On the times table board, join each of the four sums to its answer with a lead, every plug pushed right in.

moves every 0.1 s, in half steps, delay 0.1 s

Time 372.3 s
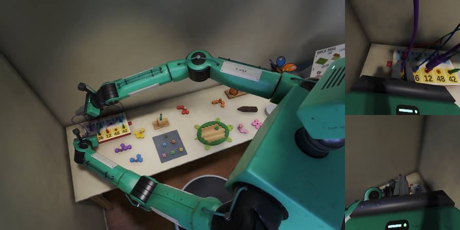C558 R406700373421561493490500600000e538641396 L400758378479558578597500526010e490701289

R506512497 L506502500
R507512496 L504502499
R507512499 L504504499
R506512500 L504508499
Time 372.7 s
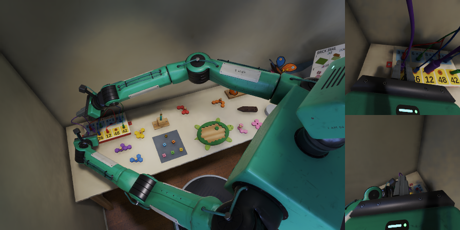C558 R406703373421561492490500600000e538643395 L400759379479558578597500526010e490699290

R506512500 L504508499
R507510499 L504506499
R507506499 L504506499
hold
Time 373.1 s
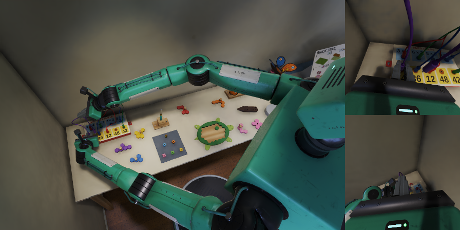C558 R406706373421561492490500600000e538645394 L401761379479558579597500526011e489698291

R504498499
L503496497500500500500
hold
hold
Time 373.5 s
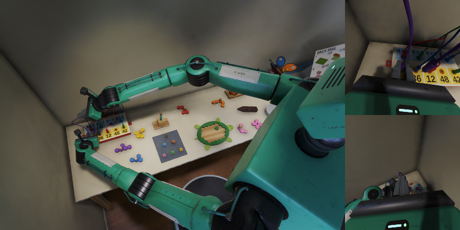C558 R406706373421561492490500600000e538645394 L401762379479558579597500526011e488698291

hold
hold
hold
hold
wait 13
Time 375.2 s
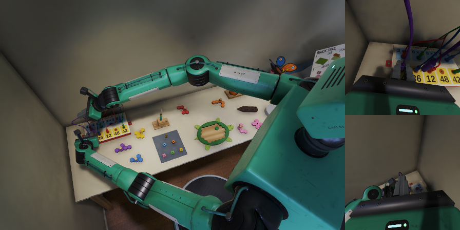C558 R406706373421561492490500600000e538645394 L400762379479558579597499526011e488698291

L504504499
L506512497500500503500
L509518495
L511524495
hold
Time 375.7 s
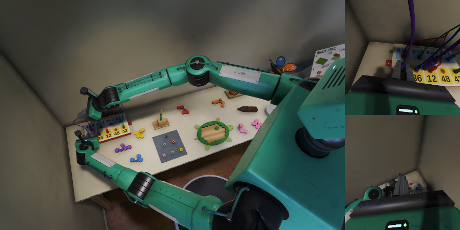C558 R406706373421561492490500600000e538645394 L401763379479557579597500526011e488697291

L511516495
hold
hold
hold
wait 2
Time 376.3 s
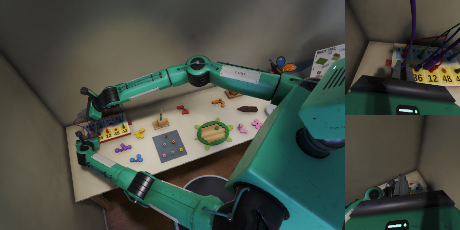C558 R406706373421561492490500600000e538646393 L401764379478557580597501526011e487696292

hold
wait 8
L509510495
L507504496496500498513
L507502496
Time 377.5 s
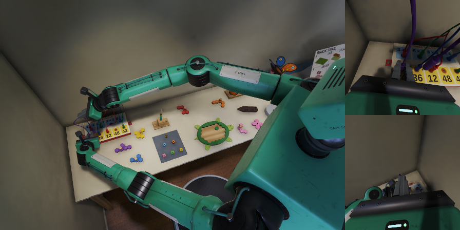C558 R406706373421561492490500600000e538646393 L401764379478557579597501526011e488697292

hold
hold
L507492499
L507488493
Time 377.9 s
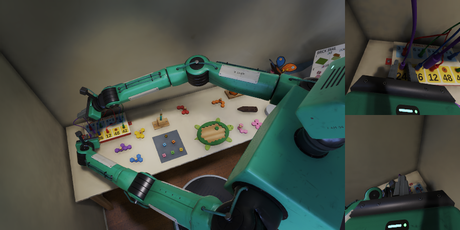C558 R406706373421561492490500600000e538645394 L401764378478558579597501526024e488698291

L508482485
L509476475
L511468468
L514460459
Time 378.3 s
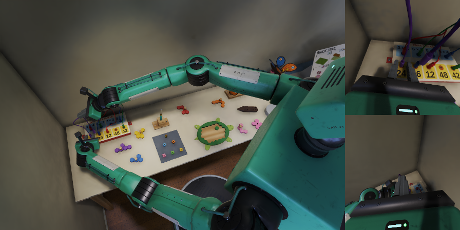C558 R406706373421561492490500600000e538645394 L402761375479558578597501526024e492702288

L517454451
R514498498 L526452443e530538444
R524502494 L534450446501498499511
R535506497 L551456463501496499500
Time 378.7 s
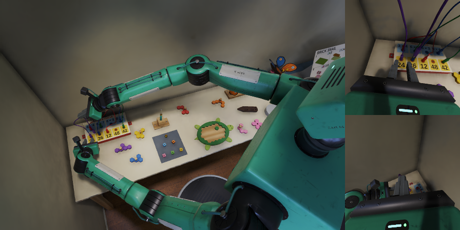C558 R407706373421561493490500600000e538645394 L406752364478558578597501526024e499711278

R544508503 L567462486500494500500
R553512513 L583472509500490500500
R560514517 L590478522500488500500
R559516521 L595480528500488500500
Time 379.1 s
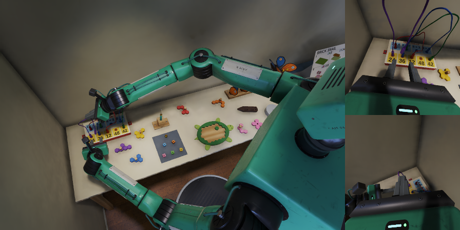C558 R416709374421561493490499600000e542644403 L420745362474558577595500532035e512719271

R549514523 L593480528500488500500
R536512518 L576484522500490500500
R525508512 L553488516500492500500
R514504506 L529494508
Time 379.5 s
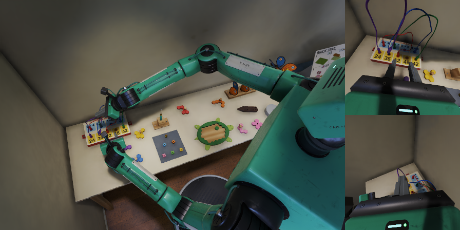C558 R424712378421561493490500600000e549646412 L437742367468559574592500540035e530724274

L511498503
hold
hold
hold
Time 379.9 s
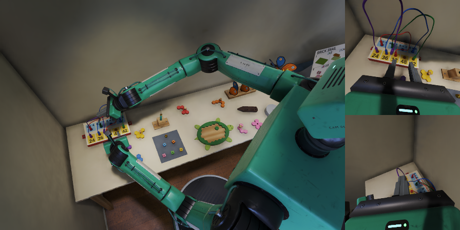C558 R425712379421561493490500600000e551646414 L439741368467559574591500541035e534725275

hold
hold
hold
hold
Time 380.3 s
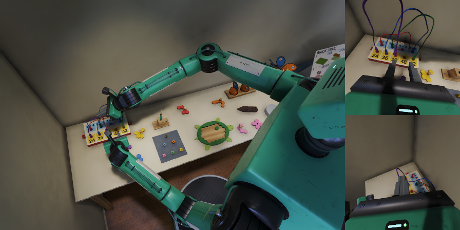C558 R425712379421561493490500600000e551646414 L439741368467559574591500540035e534725275

hold
hold
hold
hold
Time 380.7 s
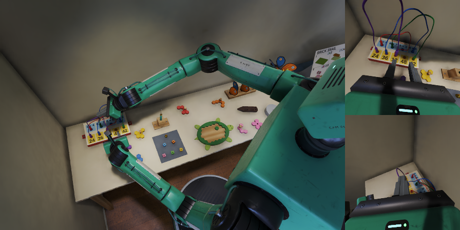C558 R425712379421561493490500600000e551646414 L439741368467559574591500540035e533725275

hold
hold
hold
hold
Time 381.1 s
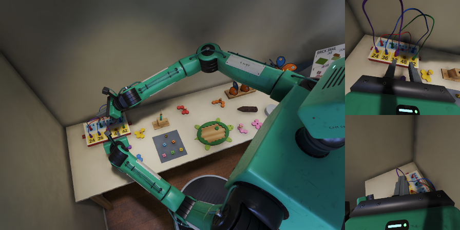C558 R425712379421561493490500600000e551646414 L439741368467559574591500540035e533725275

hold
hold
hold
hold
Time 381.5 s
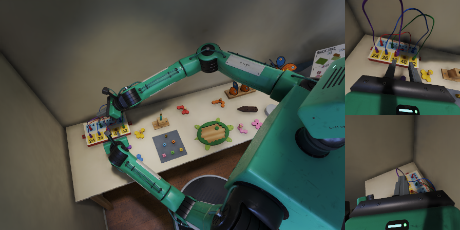C558 R425712379421561493490500600000e551646414 L439741368467559574591500540035e533725275

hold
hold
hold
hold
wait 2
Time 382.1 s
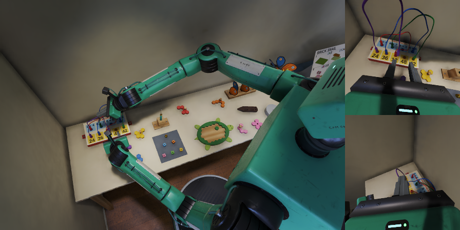C558 R425712379421561493490500600000e551646414 L439741368467559574591500540035e533725275

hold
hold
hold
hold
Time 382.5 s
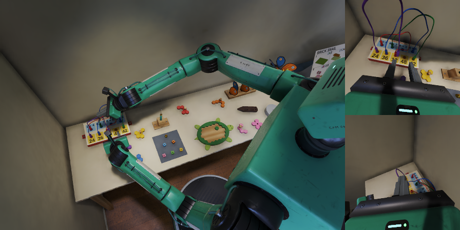C558 R425712379421561493490500600000e551646414 L439741368467559574591500540035e533725275

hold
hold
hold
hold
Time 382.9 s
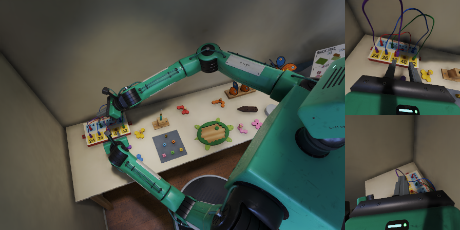C558 R425712379421561493490500600000e551646414 L439741368467559574591500540035e533725275

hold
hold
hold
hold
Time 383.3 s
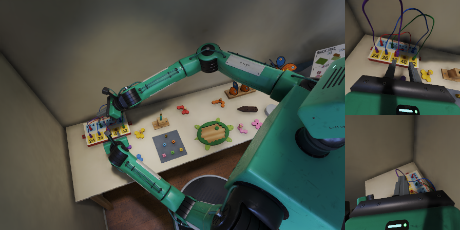C558 R425712379421561493490500600000e551646414 L439741368467559574591500540035e533725275

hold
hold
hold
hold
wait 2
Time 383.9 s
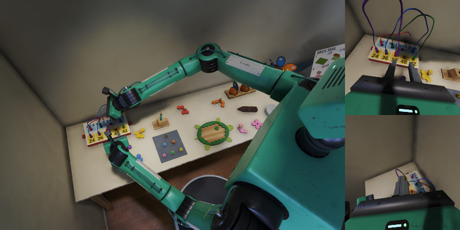C558 R425712379421561493490500600000e551646414 L439741368467559574591500540035e533725275

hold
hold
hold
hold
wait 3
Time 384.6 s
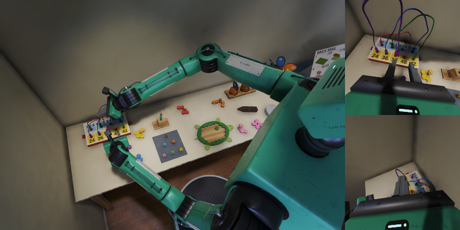C558 R425712379421561493490500600000e551646414 L439741368467559574591500540035e533725275

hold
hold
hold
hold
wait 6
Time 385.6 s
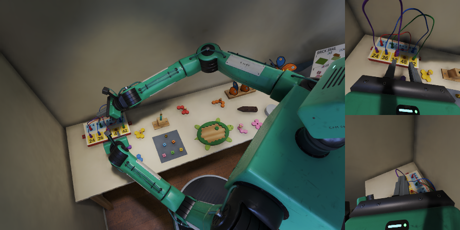C558 R425712379421561493490500600000e551646414 L439741368467559574591500540035e533725275

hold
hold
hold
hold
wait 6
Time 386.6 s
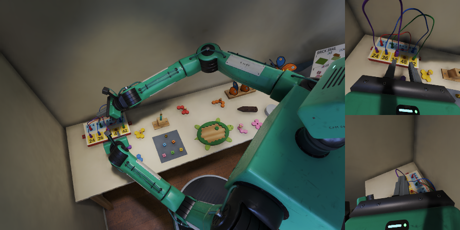C558 R425712379421561493490500600000e551646414 L439741368467559574591500540035e533725275

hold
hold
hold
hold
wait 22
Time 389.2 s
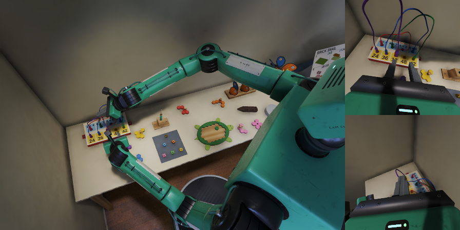C558 R425712379421561493490500600000e551646414 L439741368467559574591500540035e533725275

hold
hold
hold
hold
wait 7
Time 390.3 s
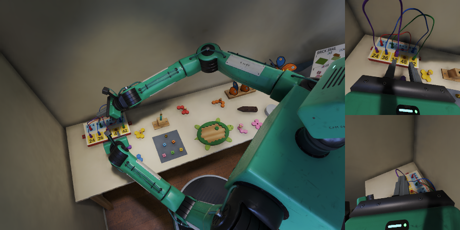C558 R425712379421561493490500600000e551646414 L439741368467559574591500540035e533725275

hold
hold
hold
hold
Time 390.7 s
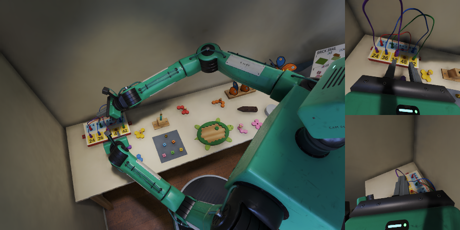C558 R425712379421561493490500600000e551646414 L439741368467559574591500540035e533725275

L493504507500500500495
L483510516497500500500
L470516526496500501500e460488519
L464522532
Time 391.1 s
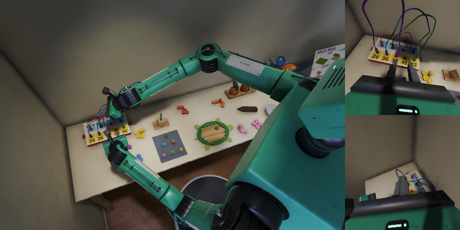C558 R425712379421561493490500600000e551646414 L437743369467559574591500540030e532724276

L467524532497500503500
L474522530
L481518529
L488518525
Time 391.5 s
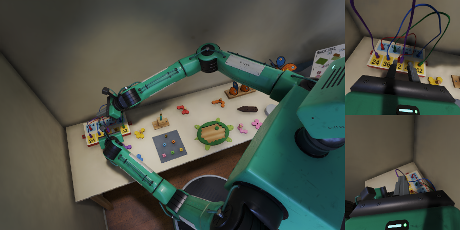C558 R425712379421561493490500600000e551646414 L430748376467560573592502540030e524721281

L494514520
L495510513
L498504507
hold
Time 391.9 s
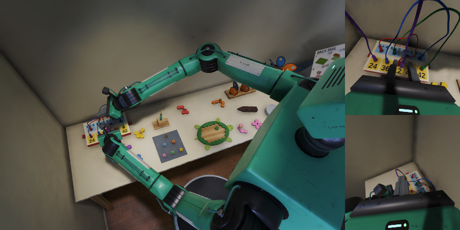C558 R425712379421561493490500600000e551646414 L428751381466560572591502540030e521719285

hold
L501496499500500500470
hold
L501498499
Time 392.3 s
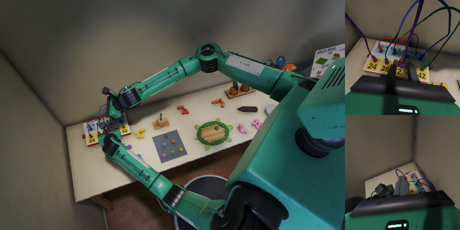C558 R425712379421561493490500600000e551646414 L427752381467560572591502540017e521719285

hold
hold
hold
R504498499500500500522
hold
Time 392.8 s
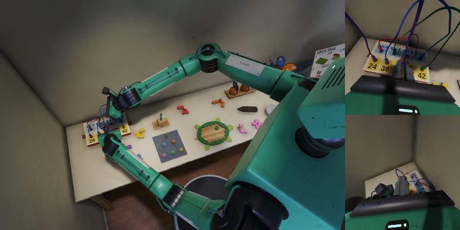C558 R425712379421561493490500600000e551646414 L427752381467560572591502540010e521719285

hold
hold
R507490504 L504496507
R512478513 L508494517501500499500
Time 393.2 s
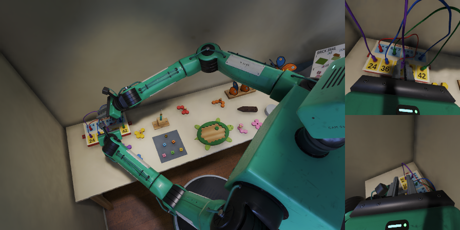C558 R425712379421561492490500600022e551646414 L427752381467560572591502540010e521719285

R528462521 L510492531
R549448520 L510490543504500499500
R572440518 L506494547
R590442508 L500498544
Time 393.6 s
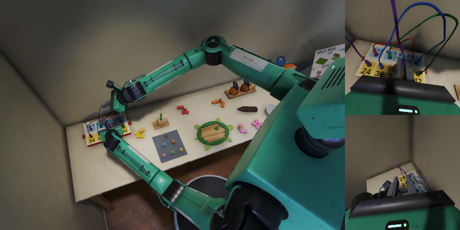C558 R432704383421561493491500600022e556641420 L429751388467559574592500540010e521717289

R589450498 L496500534
R572462495 L495502521
R545474496 L494502511
R520488495
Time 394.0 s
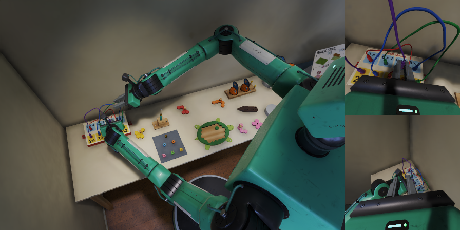C558 R448694384421561493491500600022e568636432 L428751395467559574591500540010e518714294

L500498500
hold
hold
hold
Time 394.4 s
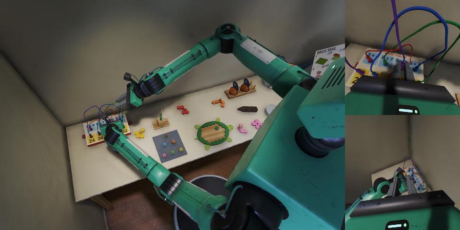C558 R449694383421561493490500600022e570635433 L427752396467559574591500540010e517713295

hold
R500498497
hold
hold
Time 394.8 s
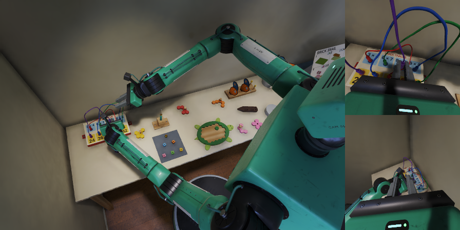C558 R449694383421561493490500600022e570635433 L427752396467559574591500540010e517713295

hold
L493502513
L485506528
L488516522
L497524508
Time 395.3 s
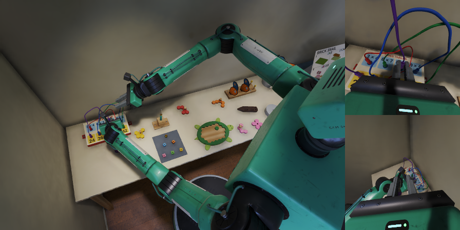C558 R449694383421561493490500600022e570635433 L426753398467559574592500540010e515711297

L503526497
L503518497
L503514497
L501508499
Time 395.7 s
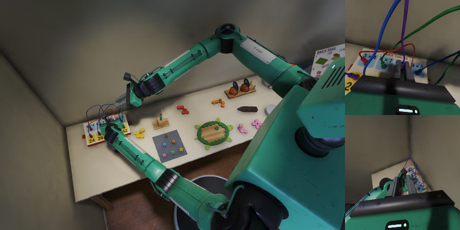C558 R449694383421561493490500600022e570635433 L425758400467559574591500540010e513710298

L500508497
L501510499
L503510497e484494498
L503512497
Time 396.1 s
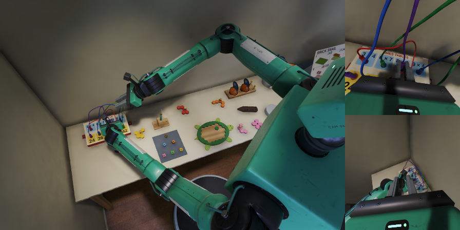C558 R449694383421561493490500600022e570635433 L425760400467559574591500540010e512709299

R500500497
hold
hold
hold
L503512497501500501500
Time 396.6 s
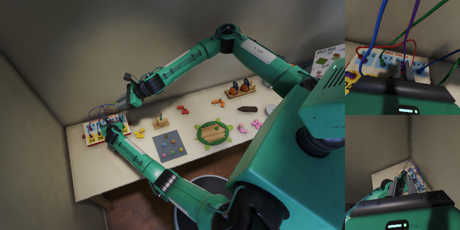C558 R449694383421561493490500600022e570635433 L425761400467558574591500540010e511709298

L503520494503500503500
L507526493
L509530492500500500500
L509530492
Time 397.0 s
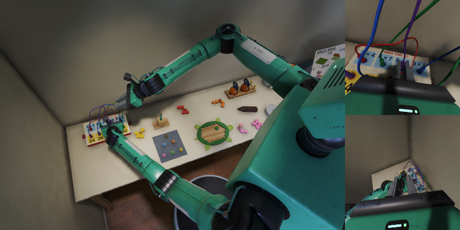C558 R449694383421561493490500600022e570635433 L425762400466556576591501540010e511709297

hold
hold
hold
hold
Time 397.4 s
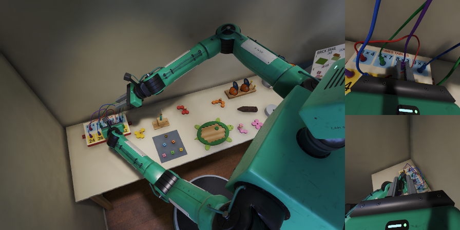C558 R449694383421561493490500600022e570636433 L425763399465555576591501541010e512710297

hold
hold
hold
L504514496
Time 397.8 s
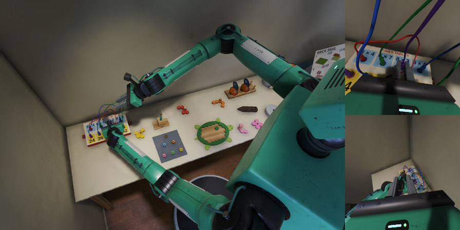C558 R449694383421561493490500600022e570636433 L425763399465555576591501541010e512710297

L503506497494500497514
L503504497
hold
hold
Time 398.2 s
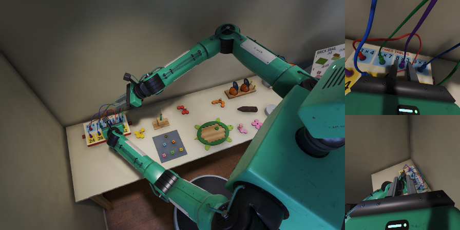C558 R449694383421561492490500600022e570636433 L425764399466557575591501541024e512710297

R504496496
R513494490 L506490492
R524492485 L508484485
R536488477 L511472473
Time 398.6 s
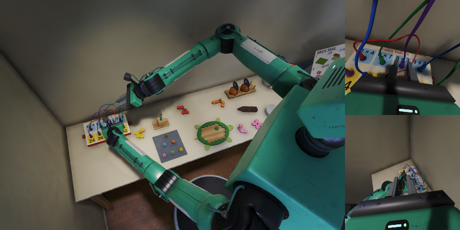C558 R450694382421561492490500600022e570635433 L426764399466557575591501541024e512710297

R549484470 L517462462
R562480458 L521454450
R573478453 L526450440
R576476450 L530448427e541534447
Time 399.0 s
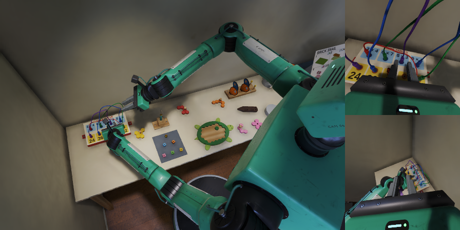C558 R459691377421561493490500600022e575636436 L429757392466557575591501541024e520716291

R573476453 L535448418
R566480457 L537450410
R555482465 L537454408
R540486473 L537458405
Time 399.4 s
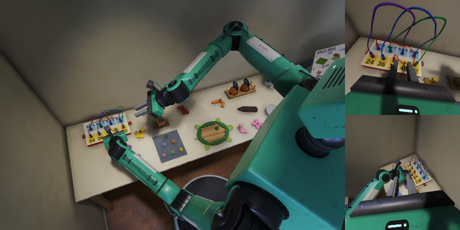C558 R475686367421561493490500600022e579636439 L436746375466557575591501541024e530723279

R530490480 L537460408501502499521e533518433
R516496488 L530468424e523512443
R506498495 L523476445e517508459
L511488471500500500500
